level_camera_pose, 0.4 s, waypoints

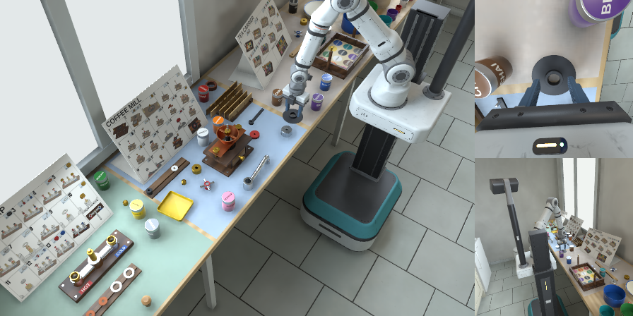R 254 1375 1360, 0 100 0, 81 0 -59, 52. Base. Camera 1410, 0 78 62, 100 0 0
R564844590500600500581500441052 B500500500

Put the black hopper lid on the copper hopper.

R564848590499600500581501441052
